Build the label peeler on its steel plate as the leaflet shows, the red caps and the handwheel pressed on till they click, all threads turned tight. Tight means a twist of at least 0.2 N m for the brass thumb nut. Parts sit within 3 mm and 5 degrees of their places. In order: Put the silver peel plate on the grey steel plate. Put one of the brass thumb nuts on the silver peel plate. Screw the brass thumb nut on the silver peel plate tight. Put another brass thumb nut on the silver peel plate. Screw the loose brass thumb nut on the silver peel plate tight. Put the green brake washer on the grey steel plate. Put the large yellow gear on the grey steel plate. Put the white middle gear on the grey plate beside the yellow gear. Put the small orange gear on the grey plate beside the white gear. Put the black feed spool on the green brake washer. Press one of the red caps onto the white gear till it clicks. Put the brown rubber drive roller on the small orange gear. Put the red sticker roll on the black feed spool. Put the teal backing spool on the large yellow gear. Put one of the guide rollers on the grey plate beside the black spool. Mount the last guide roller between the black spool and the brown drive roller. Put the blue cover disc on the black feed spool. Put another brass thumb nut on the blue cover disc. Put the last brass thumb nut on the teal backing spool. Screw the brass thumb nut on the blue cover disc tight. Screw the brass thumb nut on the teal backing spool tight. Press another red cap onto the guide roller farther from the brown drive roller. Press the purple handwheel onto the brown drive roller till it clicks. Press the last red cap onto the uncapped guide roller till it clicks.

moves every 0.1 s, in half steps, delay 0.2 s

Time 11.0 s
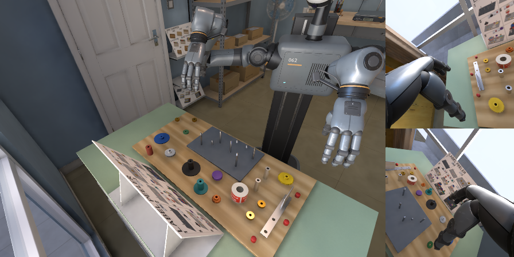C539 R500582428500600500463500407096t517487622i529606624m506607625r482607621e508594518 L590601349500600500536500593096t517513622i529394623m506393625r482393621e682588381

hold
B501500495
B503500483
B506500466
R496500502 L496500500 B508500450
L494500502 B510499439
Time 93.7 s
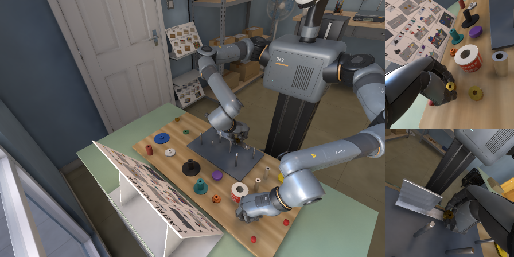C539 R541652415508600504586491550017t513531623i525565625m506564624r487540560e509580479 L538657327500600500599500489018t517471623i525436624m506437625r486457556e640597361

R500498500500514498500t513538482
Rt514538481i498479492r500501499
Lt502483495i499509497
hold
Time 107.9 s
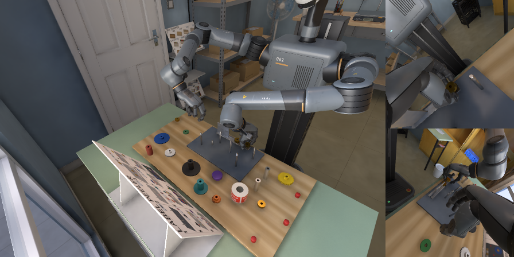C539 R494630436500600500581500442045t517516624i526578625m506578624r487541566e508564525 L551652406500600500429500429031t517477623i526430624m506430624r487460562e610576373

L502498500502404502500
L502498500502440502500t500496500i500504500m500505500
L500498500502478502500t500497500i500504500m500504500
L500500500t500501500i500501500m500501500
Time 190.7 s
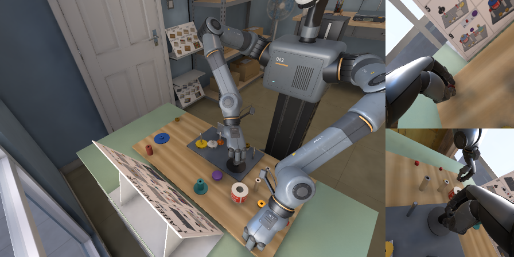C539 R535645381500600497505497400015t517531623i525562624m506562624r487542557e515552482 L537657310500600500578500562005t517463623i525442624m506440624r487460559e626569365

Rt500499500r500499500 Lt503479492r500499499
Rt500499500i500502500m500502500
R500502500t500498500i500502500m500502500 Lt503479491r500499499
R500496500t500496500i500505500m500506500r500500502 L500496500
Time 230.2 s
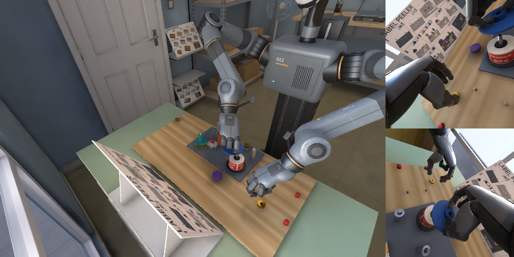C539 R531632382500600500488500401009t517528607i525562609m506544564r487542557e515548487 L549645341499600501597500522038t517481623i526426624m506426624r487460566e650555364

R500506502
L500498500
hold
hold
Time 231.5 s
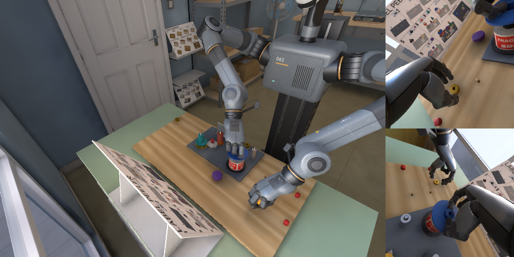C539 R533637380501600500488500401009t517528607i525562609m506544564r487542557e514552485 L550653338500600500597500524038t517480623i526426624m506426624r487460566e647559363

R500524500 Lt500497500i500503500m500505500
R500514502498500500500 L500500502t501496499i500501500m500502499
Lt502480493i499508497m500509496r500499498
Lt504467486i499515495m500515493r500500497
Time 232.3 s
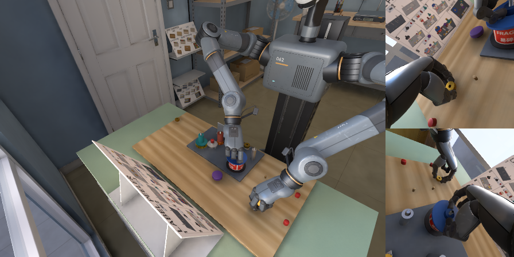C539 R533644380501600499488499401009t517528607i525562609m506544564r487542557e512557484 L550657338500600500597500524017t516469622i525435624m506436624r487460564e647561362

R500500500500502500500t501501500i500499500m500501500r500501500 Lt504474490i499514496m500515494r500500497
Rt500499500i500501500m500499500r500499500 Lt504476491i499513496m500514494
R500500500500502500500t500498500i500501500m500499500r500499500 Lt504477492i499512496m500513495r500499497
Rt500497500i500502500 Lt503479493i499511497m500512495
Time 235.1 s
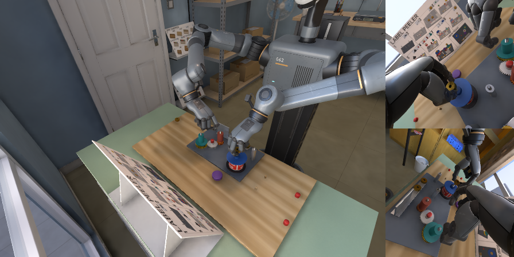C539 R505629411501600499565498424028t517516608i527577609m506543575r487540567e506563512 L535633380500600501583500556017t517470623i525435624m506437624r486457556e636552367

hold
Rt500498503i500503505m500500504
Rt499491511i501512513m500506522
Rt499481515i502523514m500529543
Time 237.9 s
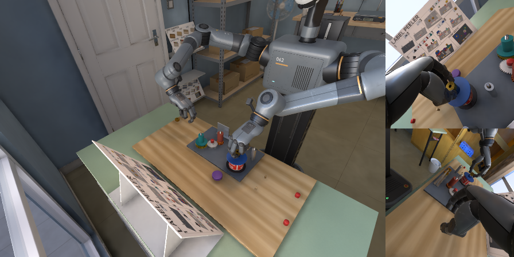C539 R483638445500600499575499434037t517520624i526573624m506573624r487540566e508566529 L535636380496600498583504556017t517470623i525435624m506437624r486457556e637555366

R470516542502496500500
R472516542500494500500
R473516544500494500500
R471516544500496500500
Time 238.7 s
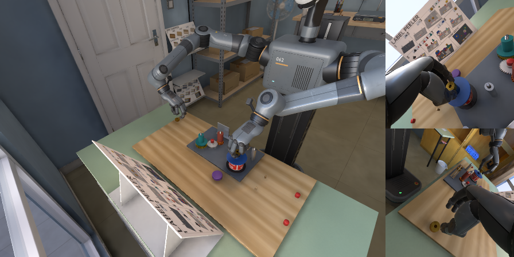C539 R470645463501600498579498439038t517519624i526574624m506574624r487540567e508569532 L535636380496600498583504556017t517470623i525435624m506437624r486457556e637555366

R491512511
R498504504
hold
hold
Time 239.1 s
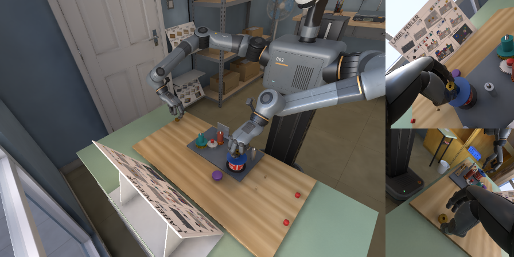C539 R468649467501600498580498440038t517519624i526574624m506574624r487540567e508571531 L535636380496600498583504556017t517470623i525435624m506437624r486457556e637555366

R500514498502500500500 L500500500500540496500
R500528498t500502500i500499500m500499500 L500500500500578492500e524482503
R500528498t500508500i499494500m500493500 L500500500502580494500e509464514
R500518502t500512500i499489500m500489500 L500500500502562496500t501480493i499512496
R500514502t500503500i500497500m500497500 L500500500500550498500
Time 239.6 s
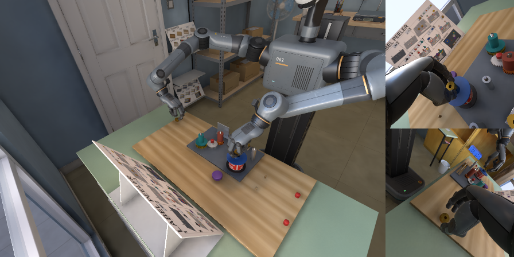C539 R468652467501600499580499440038t517520624i526574624m506574624r487540567e507572530 L535636380498600499595502530017t517470623i525435624m506437624r486457556e640553366

R502512500t501514496i500494498m500494498r500500498 L500500498500548498500
R500508498t500503499i500498500m500498500r500500499 L500500498500552498500t502478493e499530486
R500504500t502519494i499489498m500490497r500500498 L500500500500556500500t502477492i499512496e512576465
Rt503530488i499482495m500483494r500500497 L500500500500560500500m500511496e510600461
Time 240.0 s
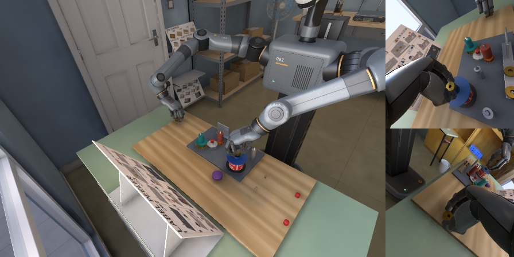C539 R468655467501600499580499440022t517528623i525567624m506567624r487540567e507573530 L535636380500600500599500489017t516470623i525436624m506437624r486457556e638547369

Rt505537482i498479492m500481491 L500498498500566498500e494598472
Rt505536483i498481493m500482492r500500497 L500500498500580498500
Rt505533485m500483492r500500497 L500500498500594500500
Rt504531487i499483494m500484493 L500500498500602500500t503478493e419550517
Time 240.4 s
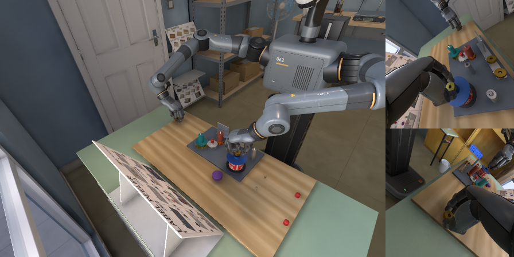C539 R468656467501600499580499440017t517531623i525564624m506564624r487540564e507573530 L535636380500600500585500447017t516470623i525436624m506437624r486457556e639566362

Rt504528489i499485495m500486494r500500497 L500500498500604498500
R500502500t503525491i499487496m500488495r500500497 L498500500498604498500e401522546
R500498500t503522492i499488496m500489496 L498500500498604498500t503479493i499510497m500510496e395510558
R502486496t503520493i499489497m500490496r500501498 L500500498498606498500t503480493e402500570
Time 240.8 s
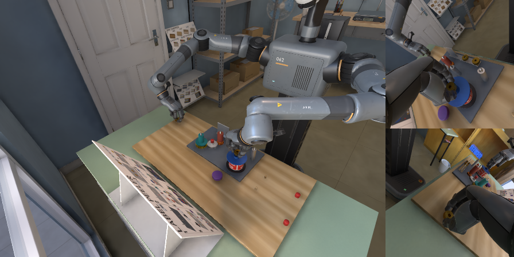C539 R468656467501600499580499440017t517531623i525564624m506564624r487540561e507573530 L535636380500600500527500404017t516470623i525436624m506437624r486457556e624578365

R504472494t503519494i499490497 L500500500498606498500
R511468485500494500500m500491496r500501499 L500500500496604500500m500509496
R520470473500486500500r500501499 L500500500496598500500t501484496i500507498m500507498e440484564
R533470448500474500500t502519494r500501499 L500500500496564498500t500494499i500502500m500502500e463472546
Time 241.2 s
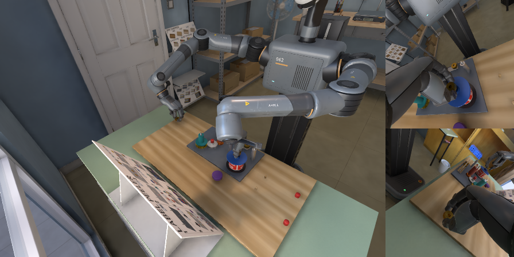C539 R468653466501600499580499441018t517531623i525565625m506565624r487541558e507572530 L534637380500600501451501413018t516471623i525436624m506437624r486457556e603580379

R542468431500466500500t502520493m500490496r500501499 L500498500496524498500t499500500i500499500m500499500
R547468421500462500500t502521492i499488496e489494445 L500500498t500500499i500498500m500498500
R549466419500462500500t502522492e490492438 L500500498496494500500t499501500i500498500m500497500
R549466421500462500500t502523492i499487496m500489496e492494434 L500498498496454500500t500501500i500497500m500497500
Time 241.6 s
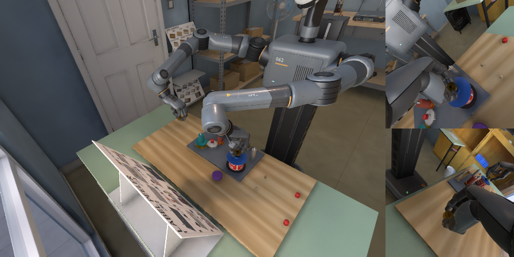C539 R474646456501600499590499456018t517530623i525565624m506564624r487542557e506571525 L534636380500600501416501445020t517473624i525435624m506437624r486457556e595577388

R549466421500462500500t502524492 L502498498498412500500t500503500i500496500m500495500
R551466419500462500500 L502498496500392500500e566484434
R551466419500462500500t503523492 L504498496500388502500i500499500m500498500
R551466421500462500500t503522492i499488496 L504498498500388502500t500501500m500498500r500501503e600472428
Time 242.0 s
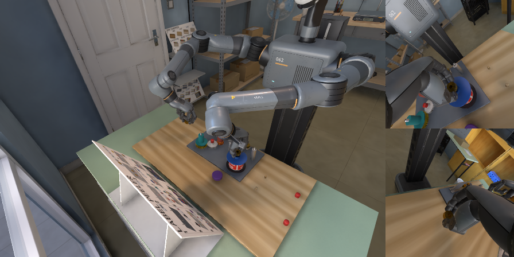C539 R485639439501600499599499483018t517531623i525564624m506565624r486542556e504570511 L534636380500600499439500421025t516474623i525432624m506433624r486457556e599576383

R548470425500464500500t503520493 L504498500500388502500t500501500i500500501r500501505
R537478442500468500500t503519494i499489497m500490496 L502498502500388502500i500499500r500500506e602452456
R526490460500476500500 L502498502500390502500t501497500i500501500m500503500r500501508
R515504475500488500500 L502498502500396502500t501495500i500505500m500505500e576432491
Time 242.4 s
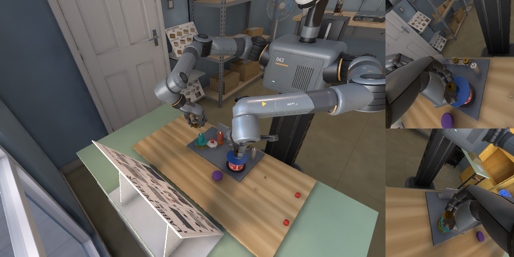C539 R496632422501600500599499512018t516531623i525565624m506565624r486542556e506571494 L535636380501600499517499401029t516476623i526431624m506430624r487458559e619571368

R509514485500496500500t502518494i499490497 L500498502500402502500i500504500
R506514492m500491497 L500498502502430504500t500496500i500504500m500505500
R502506498498500500500t502517495 Lt500497500i500499500m500499500
Rt502518494m500491496 L502500498500494502500t501491498i500505499m500504499r500500499
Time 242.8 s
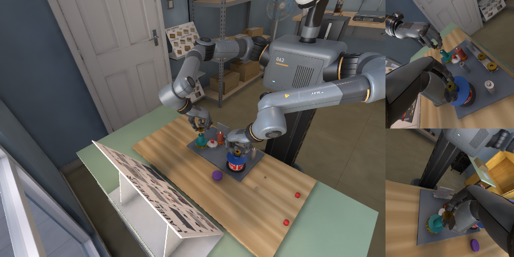C539 R500633415501600500597499523018t517530623i525565625m506565624r486542556e508572485 L535636380502600499581498441023t517473623i525433625m506433625r487459566e634556366

R500500498 Lt503476492i499512496m500511495r500500497
Re502494496 L500500500t503472489i499516495m500515494
Lt502480493i499512496m500510495r500500497
Li499512497m500510496r500500497
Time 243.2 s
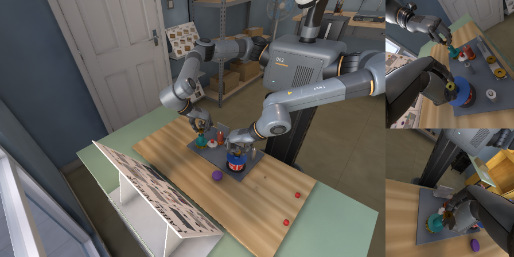C539 R500633415501600499597499523018t517530623i525565625m506564624r486542556e508572485 L535636380500600500588500453019t517470623i525434624m506435624r487459566e636553367

Lt502483495i499511498m500509497
R500500500502500500500t502519493i499489496m500490496 L500498500500530498500t502484495i499510497r500500497e491528490
R500502500504500500500 L500498500498570498500t501485495i499509497m500508497r500500497
R498506500504500500500 L498500498500594500500t501486496e451576491
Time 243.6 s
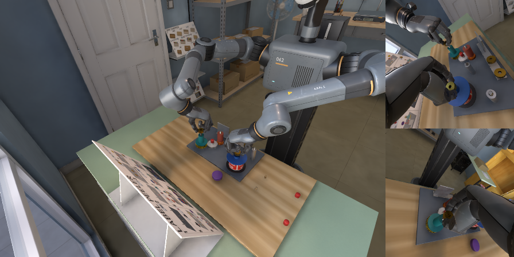C539 R500633415501600499597499523018t517530623i525565625m506564624r486542556e508572485 L535636380500600500588500453018t517470623i525435625m506436624r487459562e636553367

R498510500t503522493i499488497m500489496 L500500498502606500500t501485495r500499497
R498510502t503524491i499487496m500488495 L500498500500610500500t501483495i499510497e409556525
R500512502t503525491 L498500500500610498500t501482494m500509496
R500508502t503524491 L498500500500610498500i499511497r500499499e393534560
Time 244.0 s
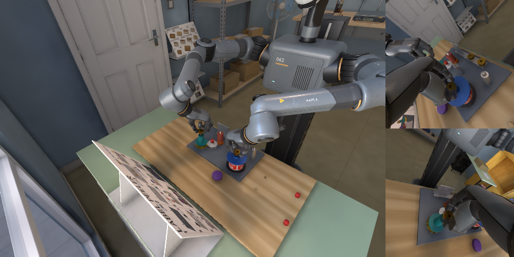C539 R500635415502600502597498523018t517530623i525564624m506564624r486542556e508572484 L535636380500600500543500410018t517470623i525435624m506436624r487459559e626567366

R500504500t503522492m500489495 L498500500498610498500t502481494
L498500502498610498500e412518577
Rt502521493i499488496m500489496 L498500502498610498500
L500498502498586498500t501490498i500505499m500504499
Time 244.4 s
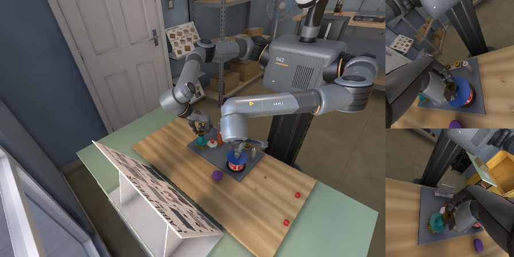C539 R500636415502600502597498523017t517530623i525564625m506564624r486542556e508573483 L535636379499600500463500407018t517470623i525435624m506436624r486458557e605576377

L500498502496544498500t500499500i500499500m500499500e481492525
Lt499500500
L500498500498502500500t500500499i500498500m500497500
L500500500498476500500t500501499i500497500m500497500
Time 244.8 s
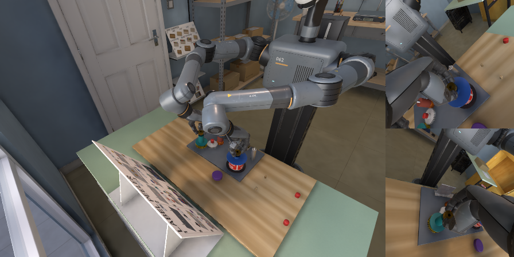C539 R500636415502600502597498523018t517530623i525564624m506564624r486542556e508573483 L534636380500600501417500444019t517472624i525436625m506436624r486457557e595577387

R500502500 L500500500498432500500t500501499i500497500m500497500
L500500498500400500500t500503500i500496500m500497500e555492443
L502500496500390500500t500502500
L502498498500388502500m500498500r500500501e592474426
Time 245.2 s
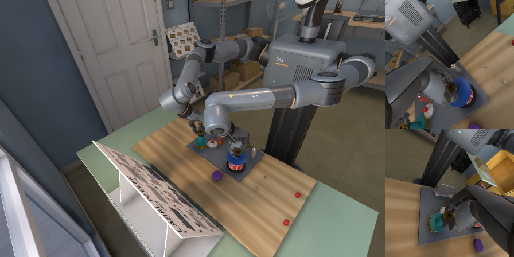C539 R500636415502600501597498523018t517530623i525564624m506564624r486542556e508573483 L534636380500600499431499428025t517474623i525432625m506433624r486457557e598576384

L502498500500388502500r500501505
L502498500502388502500t500501500e603458448
L502500500502390502500m500499500r500501505
L502498500500392502500t500497500i500505500m500504500r500501506e587438481
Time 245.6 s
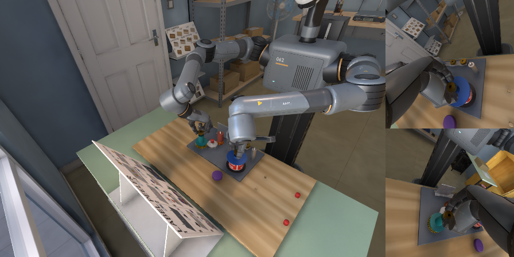C539 R500636415502600501597498523018t517530623i525564624m506564624r486542556e508573484 L535636380501600498507498400029t517476623i526430625m506430624r487458558e616572370

L500498502500398502500r500501505
Rt502520493m500490496 L500498502500414504500e539420516
L500500502500452504500t500497501i500499500m500504501
L500500500500484502500i500499500m500499500
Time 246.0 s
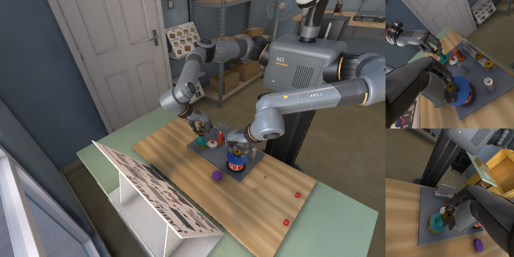C539 R500636415502600502597498523018t517530623i525564624m506564624r486542556e508573483 L535636380502600499576498435025t517474623i525433625m506433624r487459565e633559365

Rt502521493 Lt500497500m500499500
Lt500493498i500505499m500504498
R500502500500510500500 L500500500500512500500t501486496i499509498m500509497r500500497
R500502500498546502500 L498500498500548500500t501485495i499509498m500510497
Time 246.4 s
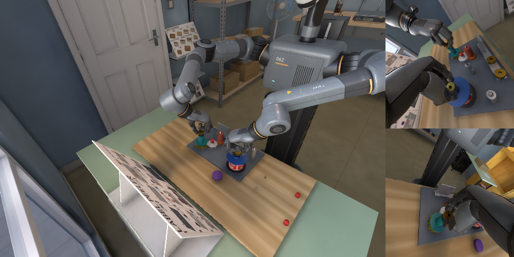C539 R500636415502600502597498523018t517530623i525564624m506564624r486542556e508573483 L535636380500600500588500453023t517472624i525433625m506433625r487460567e635552368

R502502500496580502500e481480577 L498500498500582500500t502482494i499509497m500510496e467576484
R502502500496598502500 L498500498500598500500t502480493i499510497r500500497
R500502500498606500500e492470599 L496500498500606500500t502479493i499511497m500511496r500500497e417562517
R500502500498608500500 L496500498500610498500t502477491i499512496
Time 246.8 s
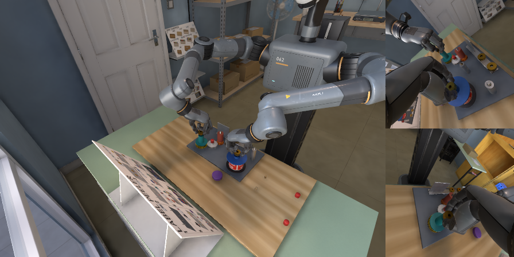C539 R500636415500600500600500492018t517530623i525564624m506564624r486542556e506571492 L535636380500600500569499427018t517470623i525435624m506435624r487460564e632562365

R500502500498606500500e509458586 L498500498500610498500t502475490i499513496m500512495r500500497e397538550
R500502500498596500500 L498500500500600498500t502477491i499512496
R498502500498584500500 L498500502500588498500t502479492m500511495r500499497
R498502500500576500500e520454529 L498500502500578498500t502480493i499511497m500511496
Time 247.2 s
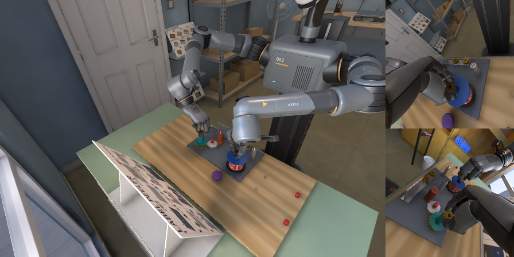C539 R500636415500600501564501423018t517530623i525564624m506564624r486542556e506563512 L535636379500600500495500400017t518469623i525435624m506436624r487459561e614573371

R498502498500566500500 L498500502498568498500i499510497m500510496r500499498
R498500500498558502500 L498500500498560500500r500499498e460500540
R500502500500556502500e509482510 L498500500498558500500t501480493i499509497r500499499
R502502500500558500500e497514514 L498500502498550498500t501487496i500506498m500506498
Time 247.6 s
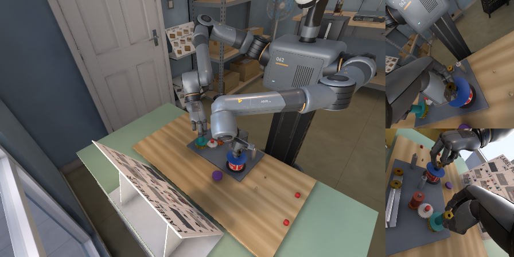C539 R500636415501600501512501401018t517530623i525564624m506564624r486542556e510554519 L535636380500600501441500420018t517471623i525436624m506436624r487458558e600577382

R502502498500566500500e487540517 L498498502498530498500t500497500i500501500m500502500r500500501
R500502498500576500500e484544505 L498498502498512500500t500501500i500499500m500499500r500501501
R500502498500588502500t504521493 L500500500t500501500i500499500m500499500
R500502498500598502500 Lt499502500i500499500m500498500
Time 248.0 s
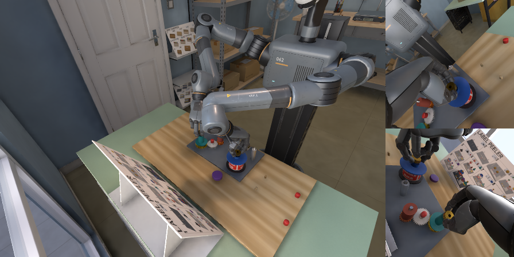C539 R501636415501600501467501405018t516530623i525564624m506564624r486542556e510555522 L534636380500600501417501444019t518471623i525435624m506436624r486458557e595577388

R500502498500606502500e492500426 L500500500498474500500t499502500i500498500m500497500
R500502498500608502500 L500500500500432500500t499503500i500496500m500496500
R500502500502586502500t502511497i500494498m500495498e503494420 L502500498500402500500e553488443
R500502500502544500500t499500500i500499500m500501500 L502500496500390502500i500498500r500500501
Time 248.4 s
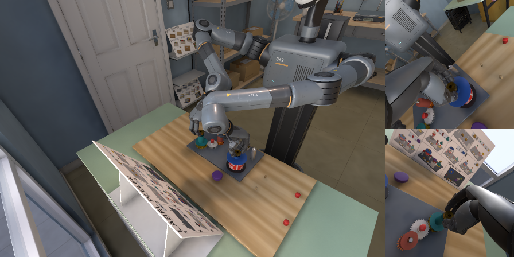C539 R500636414501600500414501449018t516530623i525564624m506564624r486542556e507559513 L534636380500600499420500439024t517474623i525433624m506434624r487459558e596577387

R502502500502514500500t500499500i500501500 L502498500500388502500t500501500m500499500r500501505e592472426
Rt500499500i500502500m500501500 L502496502502388502500t500501500m500499500
R500500502502478500500t500498500i500502500m500502500 L502496502502388502500r500501506e603462446
R500500502502436500500t500497500i500503500m500502500 L502500500502388502500i500499500m500499500r500500505e598448464
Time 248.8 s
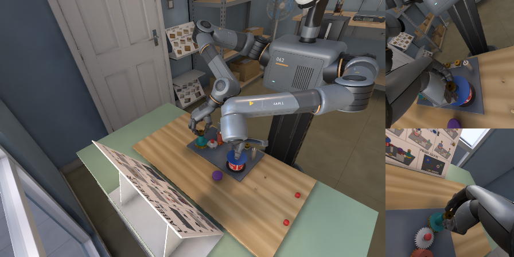C539 R500637414501600499401501487021t515528623i525565624m506566624r486542556e508558503 L534637379500600498486498401029t517476623i526430624m506431624r487459559e610573373

R500498502502408500500t500496500i500504500m500504500 L502498502502392502500t500496500i500504500m500505500r500500504
R498498506500402500500i500502500 L502498504500396502500m500505500e566420502
R498498506498408498500i500501500m500502500r500499502 L500498504500414504500
R498498502498414498500t501499500i500501500r500499505 L500498502502454504500t500497500i500499500m500504500
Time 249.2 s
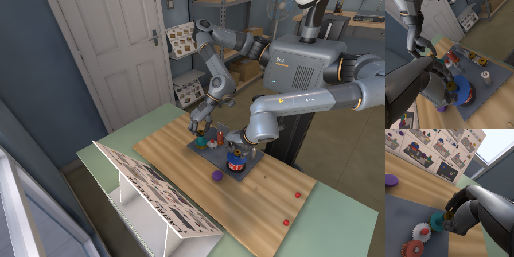C539 R501637414500600501414501449026t516526623i525568624m506569624r486542556e507559512 L535637379502600499563499422029t517476623i526430624m506430624r487460566e630563365

R498500500500418500500r500500506e511482523 L502500500502486502500i500501500m500502500
R496500498500426500500r500499505 Lt502481495i499509498m500509497r500500498
R496498498500434498500r500499505 Lt504468487i499517495m500515493r500500497
R496498502500440498500r500499504 Lt504465484i499518493m500517491
